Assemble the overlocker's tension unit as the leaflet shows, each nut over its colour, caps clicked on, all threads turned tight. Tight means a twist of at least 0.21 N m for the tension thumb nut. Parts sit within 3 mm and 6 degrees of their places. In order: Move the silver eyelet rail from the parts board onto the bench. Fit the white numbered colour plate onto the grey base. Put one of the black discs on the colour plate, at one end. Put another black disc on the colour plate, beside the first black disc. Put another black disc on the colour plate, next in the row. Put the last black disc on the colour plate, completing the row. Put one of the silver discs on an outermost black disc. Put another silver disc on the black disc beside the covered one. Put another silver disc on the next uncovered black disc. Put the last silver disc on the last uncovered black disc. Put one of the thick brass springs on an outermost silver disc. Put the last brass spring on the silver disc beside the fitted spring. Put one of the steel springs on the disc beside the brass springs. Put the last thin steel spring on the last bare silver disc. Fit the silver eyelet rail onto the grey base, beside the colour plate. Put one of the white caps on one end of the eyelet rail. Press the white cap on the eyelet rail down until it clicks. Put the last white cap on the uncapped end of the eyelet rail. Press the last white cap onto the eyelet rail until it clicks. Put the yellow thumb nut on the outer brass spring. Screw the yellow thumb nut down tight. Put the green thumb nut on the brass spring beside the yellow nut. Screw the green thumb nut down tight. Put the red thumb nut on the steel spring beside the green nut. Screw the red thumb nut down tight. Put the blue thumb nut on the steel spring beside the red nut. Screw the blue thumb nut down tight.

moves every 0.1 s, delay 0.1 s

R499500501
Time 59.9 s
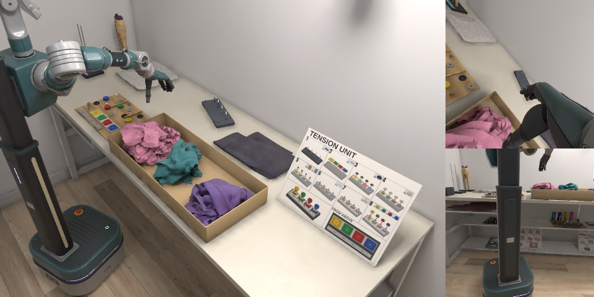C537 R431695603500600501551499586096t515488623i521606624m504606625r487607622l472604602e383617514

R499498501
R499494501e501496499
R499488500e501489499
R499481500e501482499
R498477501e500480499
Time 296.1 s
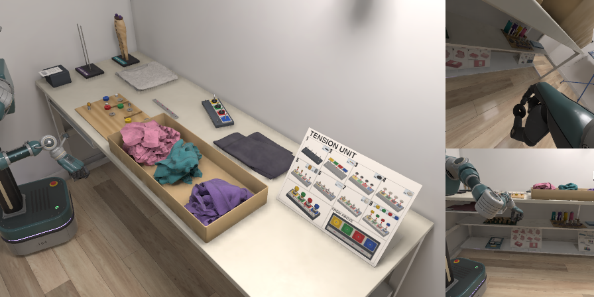C537 R332797585500600500596500473015t517527606i517568607m506545563r490543556l478542551e242746539

R500493500e500493500
R500489501e500488500
R500486501e500484500
R500483501e500482500
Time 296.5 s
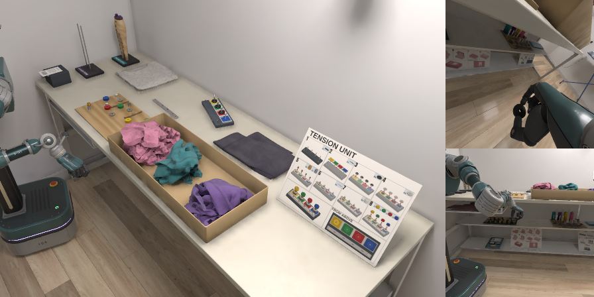C537 R332794585500600500596500473015t517527606i517568607m506545563r490543556l478542551e242742539

R500479500e500479500
R500475501e500477499
R499472501e500477499
R499474501e500478499
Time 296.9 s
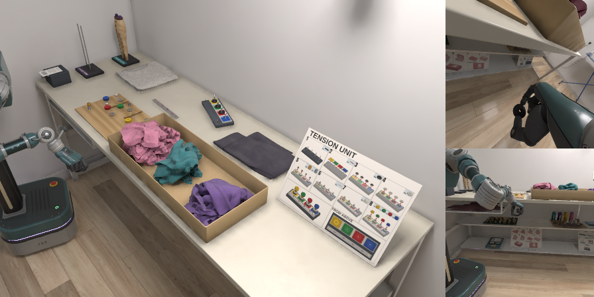C537 R332784585500600500596500473015t517527606i517568607m506545563r490543556l478542551e243733539

R499478501e499480500
R500480501e499480500
R500479501e500479500
R500480501e500479500
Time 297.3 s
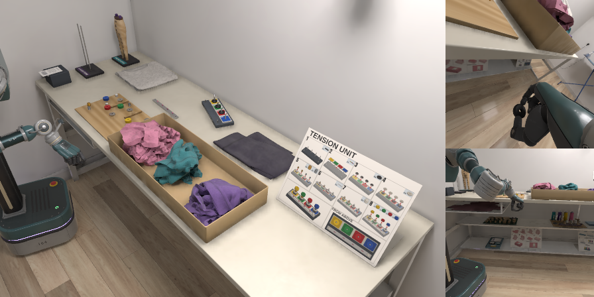C537 R332775585500600500596500473015t517527606i517568607m506545563r490543556l478542551e243724539

R500479501e499479500
R500478501e499478500
R500478501e499477500
R499477501e499476500
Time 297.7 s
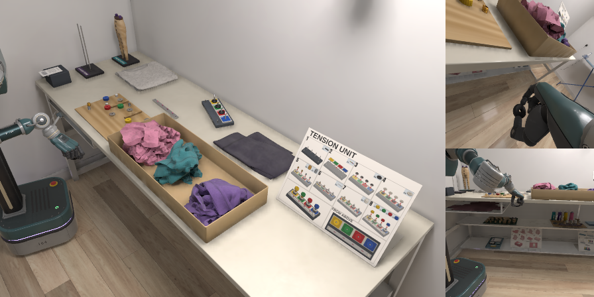C537 R332766585500600500596500473015t517527606i517568607m506545563r490543556l478542551e243715539

R499476500e499476500
R500477500e499477500
R500477501e500477500
R500476501e500477500
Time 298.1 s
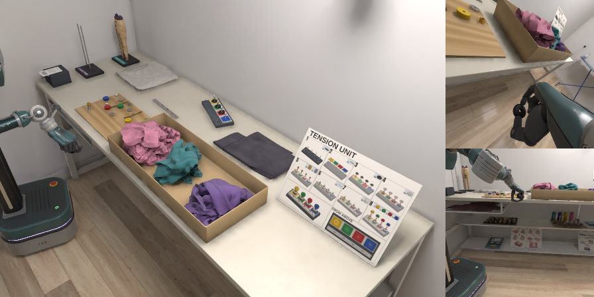C537 R332757584500600500596500473015t517527606i517568607m506545563r490543556l478542551e242706539

R499476501e500477500
R499478501e499478500
R500479501e500478500
R500478501e500478500
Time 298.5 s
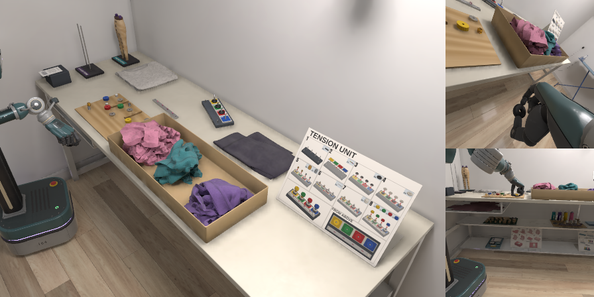C537 R332748584500600500596500473015t517527606i517568607m506545563r490543556l478542551e242697539

R500478501e500478500
R499477501e499478500
R499479501e499478500
R500478501e500478500
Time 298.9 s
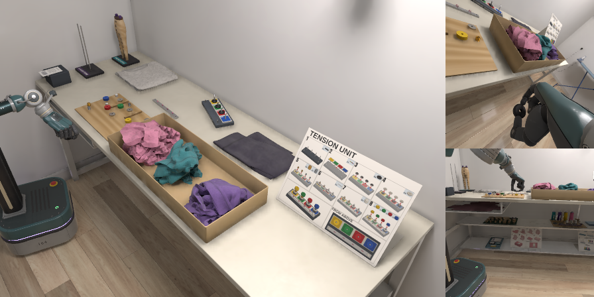C537 R332739584500600500596500473015t517527606i517568607m506545563r490543556l478542551e242688539

R500478501e500478500
R500477501e500478500
R499479501e499478500
R499479501e499478500
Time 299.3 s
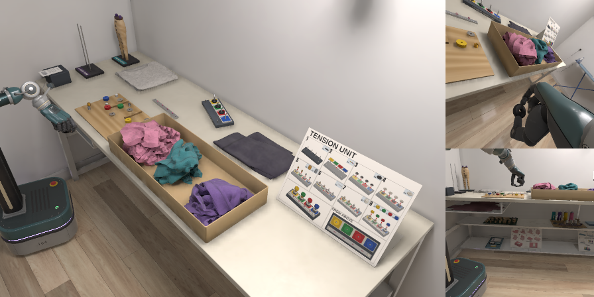C537 R332730584500600500596500473015t517527606i517568607m506545563r490543556l478542551e243679539

R500479501e499478500
R500478501e500477500
R500476501t502508497e500477500
R499477501e500477500
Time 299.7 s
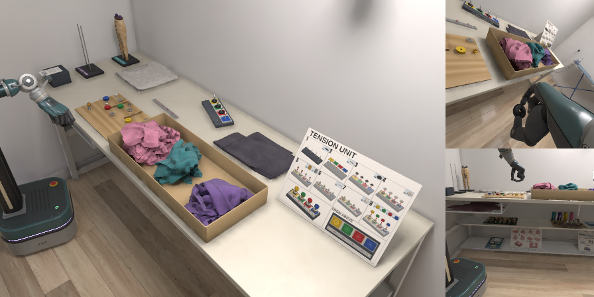C537 R332721584500600500596500473015t517527606i517568607m506545563r490543556l478542551e243670539

R499478501e499478500
R499481501e499479500
R500483501e499480500
R500488501e500483501
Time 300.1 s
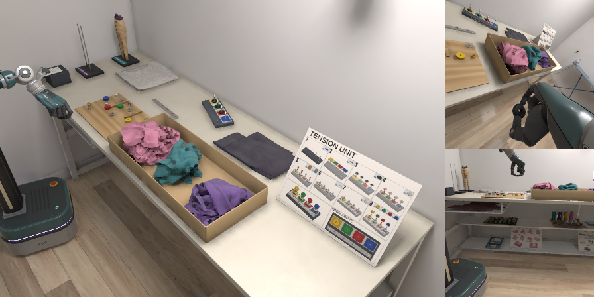C537 R332713584500600500596500473015t518527606i517567607m506545563r490543556l478542551e242661539

R500491501e500489501
hold
hold
hold
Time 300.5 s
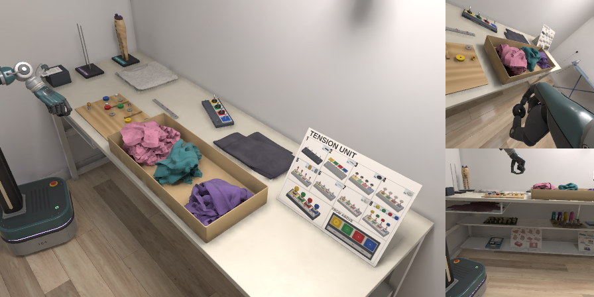C537 R332711584500600500596500473015t518527607i517567607m506545563r490543556l478542551e242659539

Rt499509497
hold
hold
B501498502
B503494505
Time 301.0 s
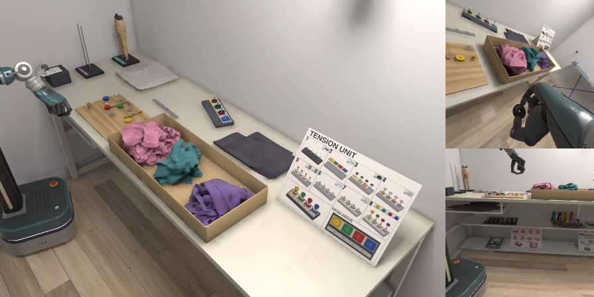C537 R332711584500600500596500473015t517527607i517567607m506545563r490543556l478542551e243659539

B506489510
B509483516
B513478522
B516472526
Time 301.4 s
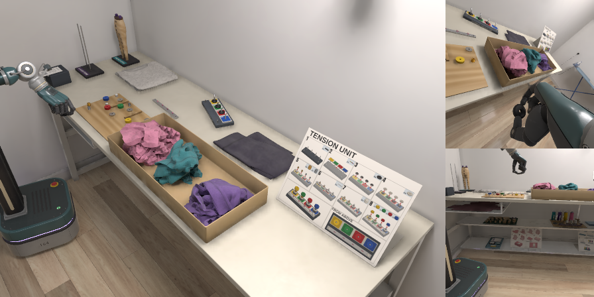C537 R338710585500600500597500476015t517527607i517567607m506545563r490543556l478542551e253659536

B518468530
B520464534
B523461538
B525457541
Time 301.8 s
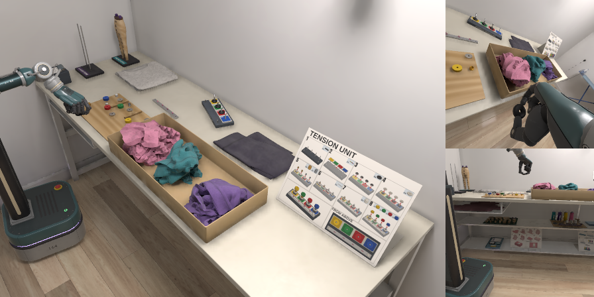C537 R356711586500600500599500485015t517527607i517567607m506545563r490543556l478542551e276659530

B527455543
B528453546
B529451547
B529450549
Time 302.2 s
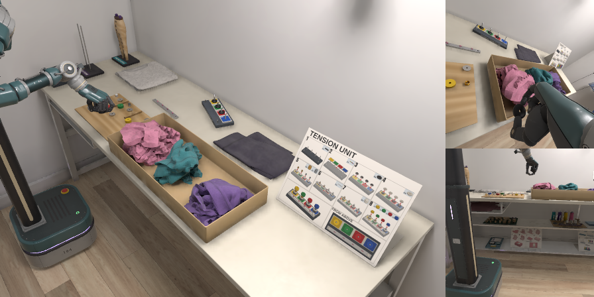C537 R380711592500600500600500497015t517527607i517567607m506545563r490543556l478542551e309659526

B530449548
B530450548
B529451548
B528452547
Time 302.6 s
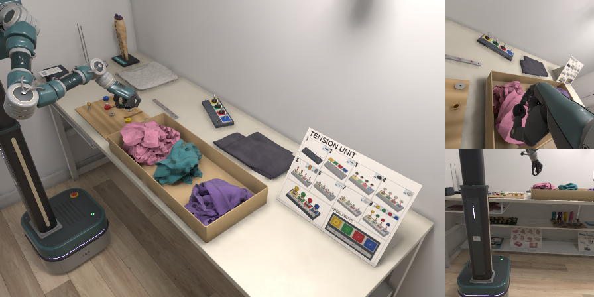C537 R406711601500600500599500511015t517527607i517567607m506545563r490543556l478542551e345659526

B527454545
B526456542
B524459539
B521463535
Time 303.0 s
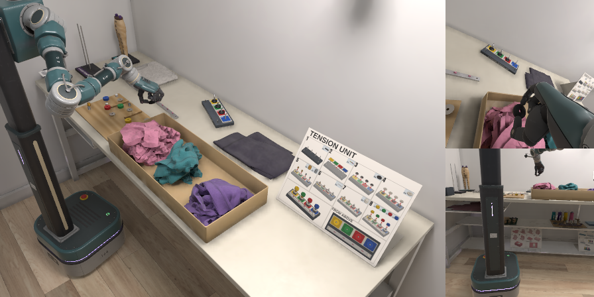C537 R428711613500600500597500523015t517527607i517567607m506545563r490543556l478542551e376659530

B519467531
B516471527
B514476523
B511481519
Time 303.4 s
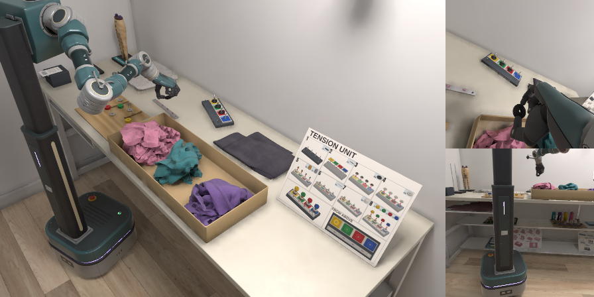C537 R443711622500600500595500532015t517527607i517567607m506545563r490543556l478542551e396659535

B508486513
B504491508
hold
hold
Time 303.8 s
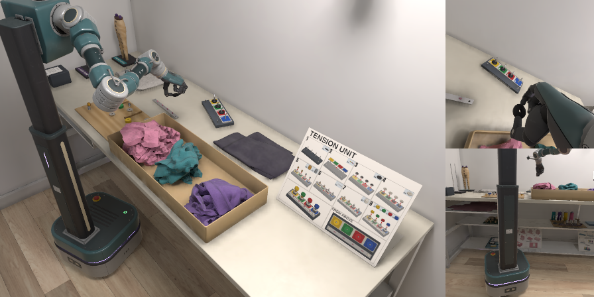C537 R449711627500600500594500535015t517527607i517567607m506545563r490543556l478542551e403659537

hold
hold
hold
R509500503
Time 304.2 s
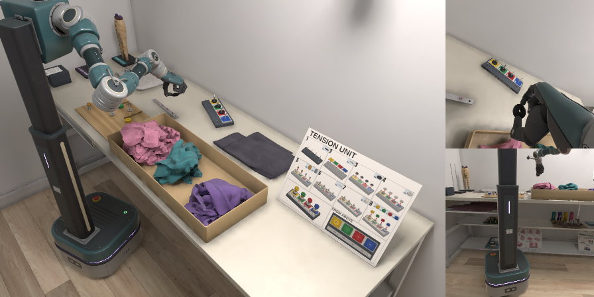C537 R448710626500600500594500535015t517527607i517567607m506545563r490543556l478542551e403659537

R518500506
R530500510500501500500
R537502513
R544506515500501500500
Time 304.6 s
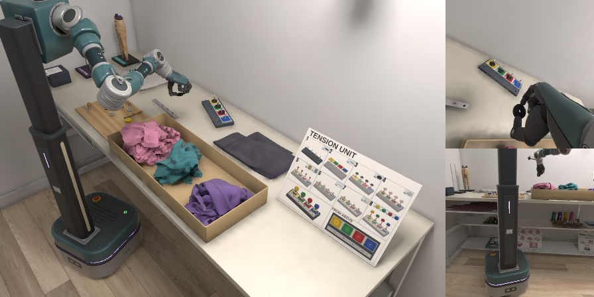C537 R457711629500600500594500534015t517527607i517567607m506545563r490543556l478542551e410659542

R546512514500502499500e530495522
R545518514500502499500e528496523
R543522513
R542524513500501500500
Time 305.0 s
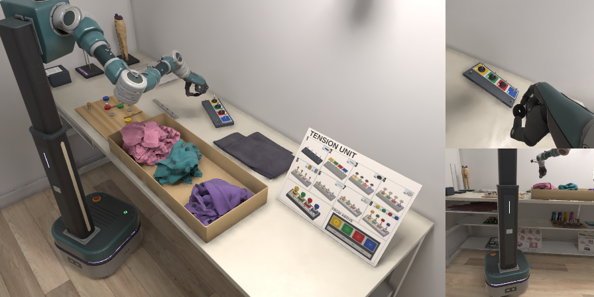C537 R476717635500600500595501532015t517527607i517567607m506545563r490543556l478542551e422657551

R542526512501502499500
R541526512501502499500
R539527512
R535525511500501499500
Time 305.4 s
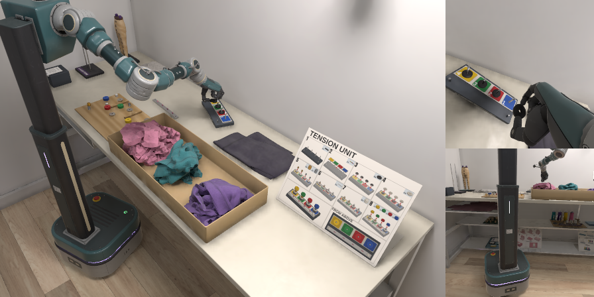C537 R494727640499600500595501530015t517527607i517567607m506545563r490543556l478542551e428662564

R528523509
R517519506
R508515503
R502509501
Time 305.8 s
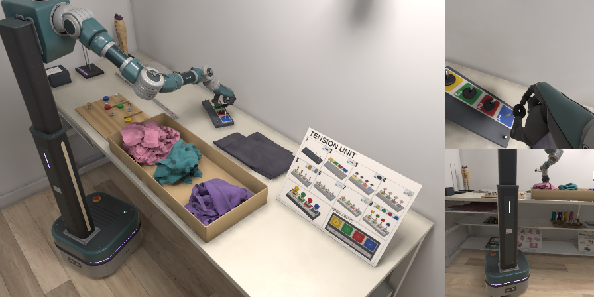C537 R505736643500600500595500530015t517527607i517567607m506545563r490543556l478542551e429668573

hold
hold
hold
R498499500500501500500
hold
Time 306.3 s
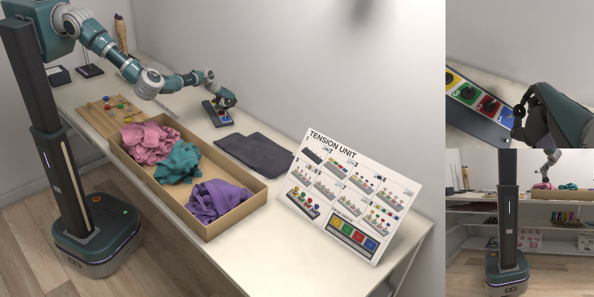C537 R505738644500600500595500530015t517527607i517567607m506545563r490543556l478542551e429669574

R498500499
R498502498
R497504497
R497505498
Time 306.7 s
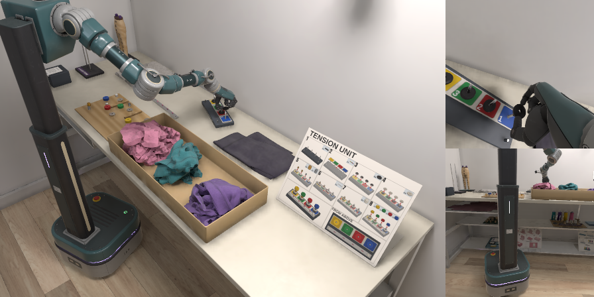C537 R505739643500600500596500529015t517527607i517567607m506545563r490543556l478542551e428669574

R497504499
R498503500
R498503500
R498505499
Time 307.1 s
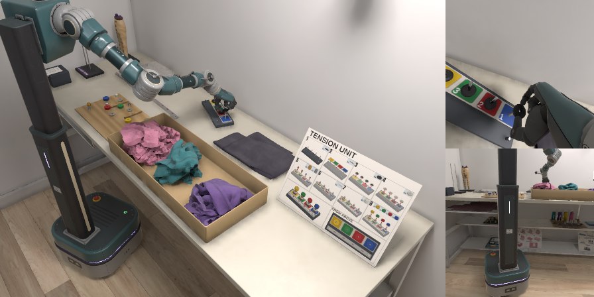C537 R505741643500600500596500529015t517527607i517567607m506545563r490543556l478542551e428670574

R499505499
R499505499
R498505500
R498505500
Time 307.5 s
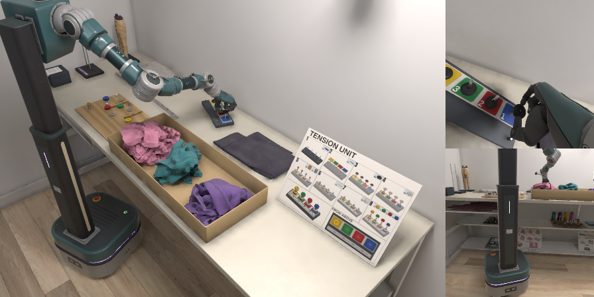C537 R505743643500600500596500529015t517527607i517568607m506545563r490543556l478542551e427671575

R498505500
R498505500
R498503500
hold
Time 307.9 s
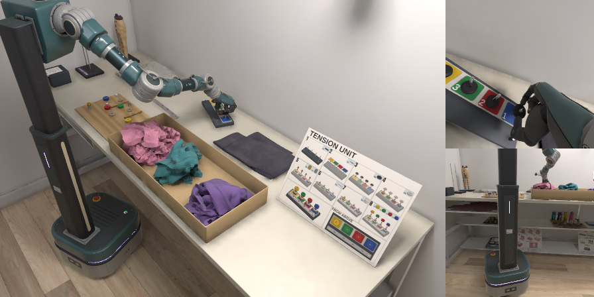C537 R505745643500600500596500529015t516527607i517568607m506545563r490543556l478542551e427672576

hold
R498505499
R498512499
R498515500
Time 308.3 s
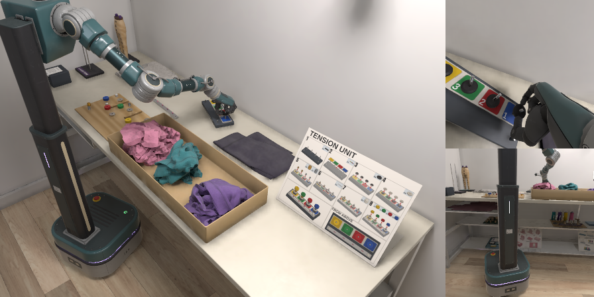C537 R505747643500600500596500529015t516527607i517568607m506545563r490543556l478542551e426673577

R498513500t501507497i501493497
R498508500t500502499i500498499
Rt500499500i500501500
Rt500498500i500501500
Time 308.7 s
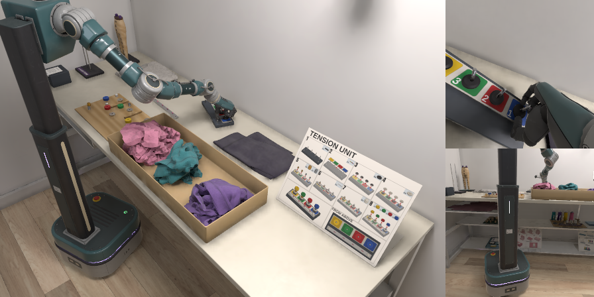C537 R505752643500600500596500529015t516527606i517568608m506545563r490543556l478542551e426675579

Rt500497500i500502500
R499499499t500497500i500503500
hold
hold
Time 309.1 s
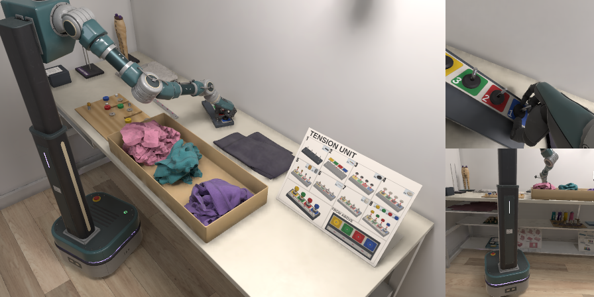C537 R505752643500600500596500529019t516524606i517570608m506545563r490543556l478542551e426675579

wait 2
R499498500
hold
R498496500t499498500i499501500
R498489500
R498479500
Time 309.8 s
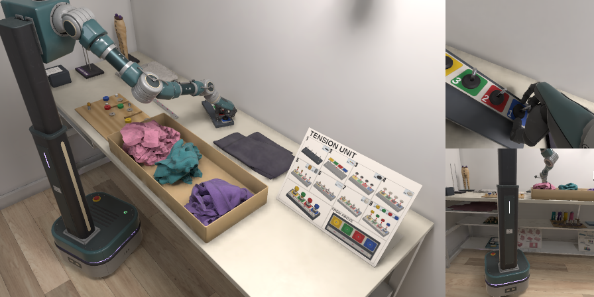C537 R505751643500600500596500529021t516523606i517572608m506545563r490543556l478542551e426674578

R495470501t500499500i500501500
R490466503500499500500m500499502r500499502l500499501
R479470507500497500500t501499500m500499506r500498504l501498503
R468477511500496500500r501497505l501498506
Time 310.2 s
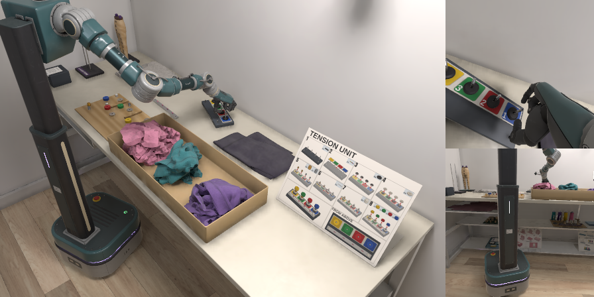C537 R502739644500600500595500530022t516521606i517573608m506544564r490542557l478541551e427670572

R456487515500496501500m500500506r500499506l500499503
R450494518500496501500m500500506l500500502e493502490
R447499519500495501500r500500504l500500502
R447500519500495500500m500500503r500500502
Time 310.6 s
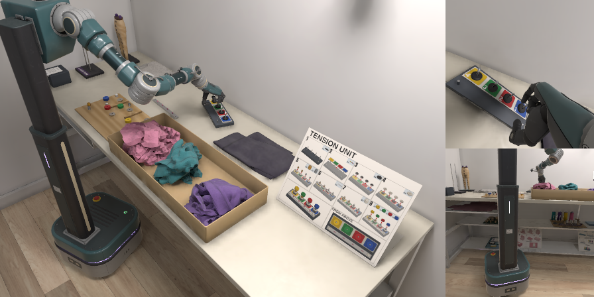C537 R485735650500600500594500535023t516521606i517573608m506544572r490541563l478540556e424670567

R447500519500495500500r500500502
R447500519500495500500l500500502
R447500519500495501500r500500501
R447500519500495501500
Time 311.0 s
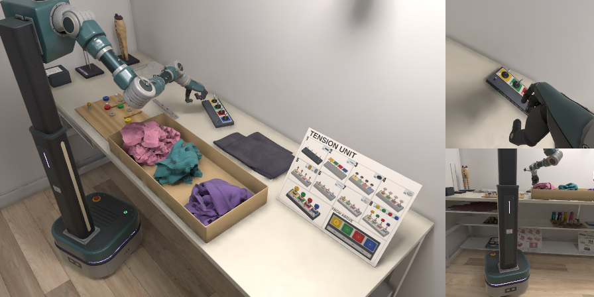C537 R464735658500600500591500542023t516521606i517573608m506544574r490541565l478540558e418676567

R447499519500495500500l501499501e488514507
R447499519500495500500e488514509
R448500519500495500500
R447501519500495500500
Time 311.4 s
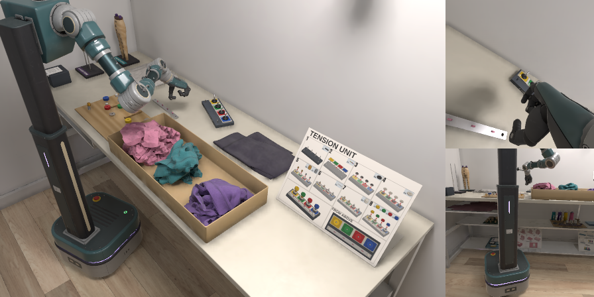C537 R442735666500600500588500548023t516521606i517573608m506544574r490540566l479539560e412683571

R447501519500495500500
R447502519500495501500
R448504519500495501500e482517517
R448507519500495500500e481517517
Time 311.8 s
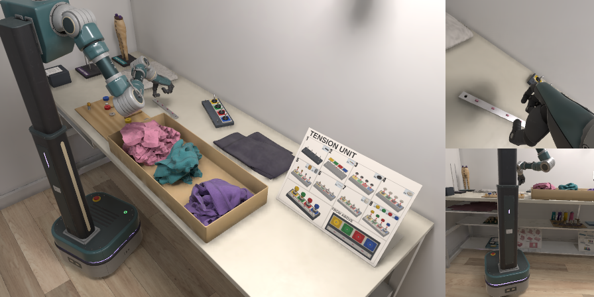C537 R421735674500600500584500554023t516521606i517573608m506544574r490540566l479539560e404691577

R448508519500495500500e478517518
R448508518500495500500e476516519
R448508518500495500500e475514519
R448508519500495500500e474513520
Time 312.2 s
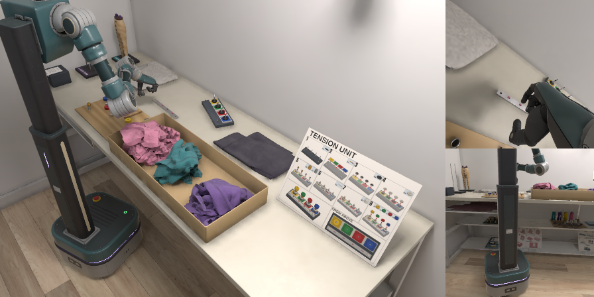C537 R400739682500600500580500560023t516521606i517573608m506544574r490540566l479539560e394698585

R447508519500495500500e474512520
R448509518500495500500
R449510518500495500500
R450512518500495501500
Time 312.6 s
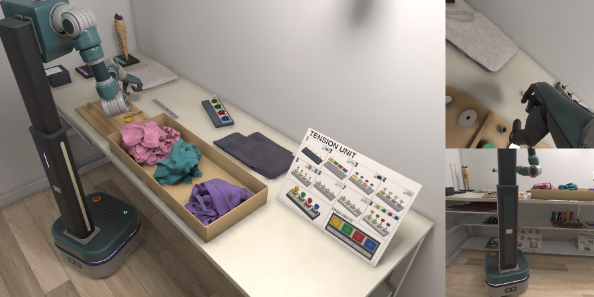C537 R379742689500600500576500565023t516521606i517573608m506544574r490540566l479539560e383702594

R458516515500496501500
R468520511501497500500
R482520505e493502506
R491516501
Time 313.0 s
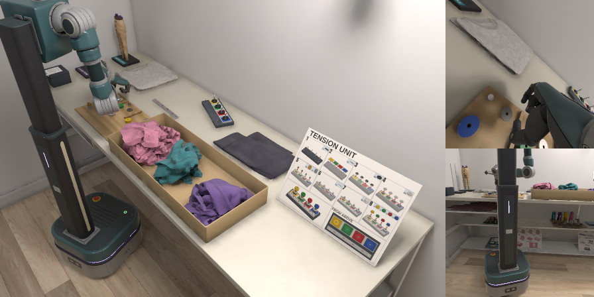C537 R364749695500600500572500569023t516521606i517573608m506544574r490540566l479539560e375704599

R498509500
hold
hold
hold
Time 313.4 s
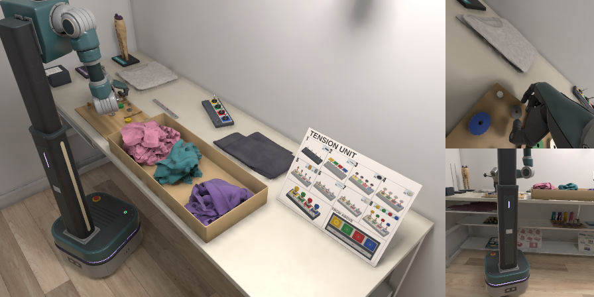C537 R363752696500600500572500569023t516521606i517573608m506544574r490540566l479539560e375704599

hold
hold
R498500500
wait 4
R499501500
R499502500
R499504500
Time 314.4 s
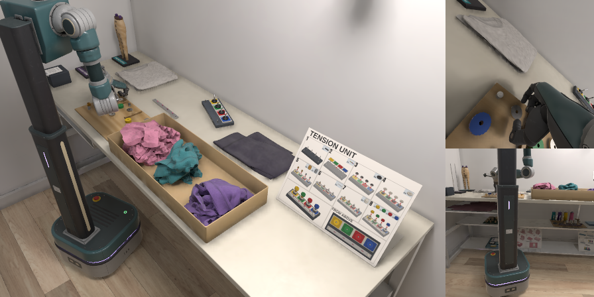C537 R363753696500600500572500569023t516521606i517573608m506544574r490540566l479539560e375704599

R499505501
R498505500
R498505500
R498505499
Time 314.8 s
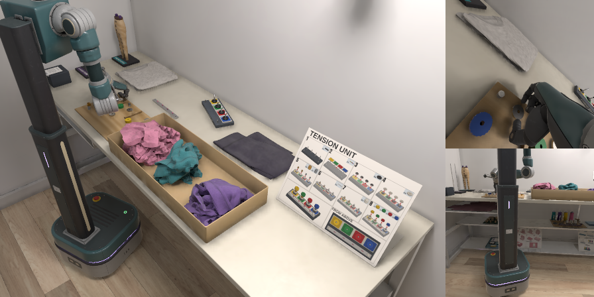C537 R363755696500600500572500569023t516521606i517573608m506544574r490540566l479539560e375704600

R499505500
R499505500
R499506500
R499499500
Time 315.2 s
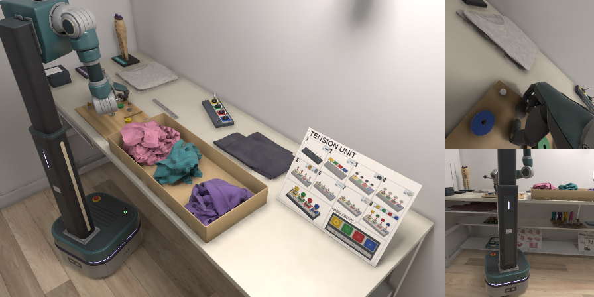C537 R363757696500600500572500569022t516521606i517572607m506544574r490540566l479539560e375704600

hold
hold
hold
hold
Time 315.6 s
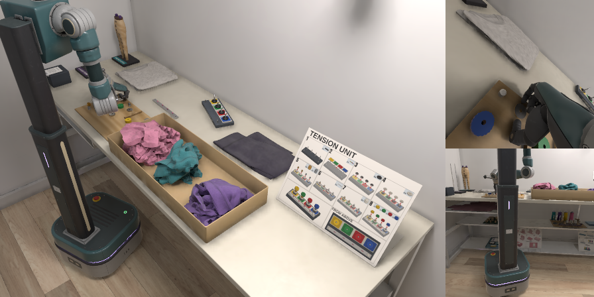C537 R363756696500600500572500569023t516521606i517573607m506544574r490540566l479539560e375704600

hold
R499501499t500503500i500497500
R499503499t500501500i500499500
Rt500504499i500497499m500500499r500500499l500500499
R498502499t501506498i501494498m500500497r500500497l501500497
R498502499499500500500t501508498i501493498
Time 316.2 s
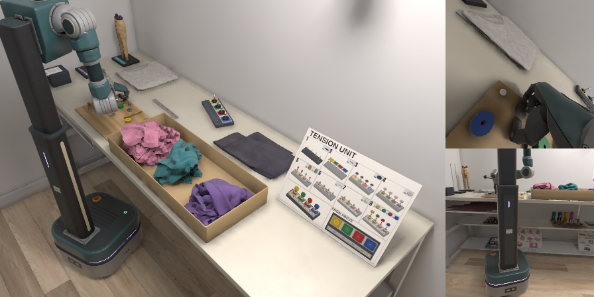C537 R363757696500600501572500569017t517524606i517570606m506544573r490540565l479539559e375704599

Rm500500497r500500497l501501497
Rt501506499i501495499m500500497r500500497l501500497
Rm500500497
Ri501494499m500500497r500500497l500500498
